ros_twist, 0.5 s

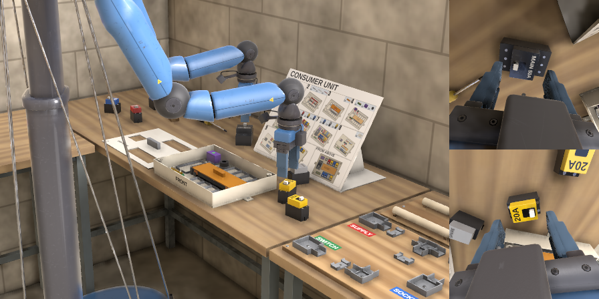R 556 -190 97, 0 0 -100, -58 -82 0, 62. L 500 308 96, 0 0 -100, -21 -98 0, 62. Base. Camera 196 -2025 850, 9 93 -35, 100 -10 0

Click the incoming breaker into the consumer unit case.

right_twist: {linear: {x: 0.000, y: 0.000, z: 0.000}, angular: {x: 0.00, y: 0.00, z: 0.00}}
right_gripper: {position: 0.062}
left_twist: {linear: {x: -0.007, y: 0.001, z: -0.086}, angular: {x: 0.00, y: 0.00, z: 0.00}}
left_gripper: {position: 0.062}
cmd_vel: {linear: {x: 0.000, y: 0.000}, angular: {z: 0.000}}
